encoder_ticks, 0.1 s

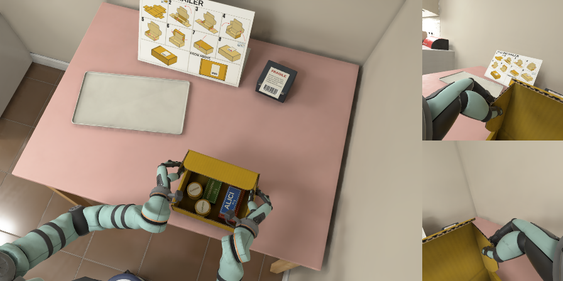R joints 42 16 -2 104 27 -79 104, 665 -181 958, 61 58 -54, 71 -70 4, 0, tips 16 32 104, 17 45 106, 4 43 105. L joints 54 9 -35 101 15 -126 169, 610 55 957, 80 -25 -54, -33 -94 -4, 0, tips 14 -32 105, 17 -44 106, 4 -44 104. Torso joints 196. Base. Camera 351 -233 2080, 31 21 -93, 56 -83 0
2522,2229,2026,3227,2351,1147,3235,0,16,32,104,17,45,106,4,43,105,2661,2153,1648,3193,2222,618,3976,0,14,-32,105,17,-44,106,4,-44,104,196,0,0,2048

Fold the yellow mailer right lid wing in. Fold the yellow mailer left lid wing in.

2497,2191,2009,3255,2278,1145,3280,0,14,44,99,17,32,101,4,40,104,2645,2090,1652,3155,2132,622,3991,0,16,-46,99,17,-34,102,4,-43,104,196,0,0,2048
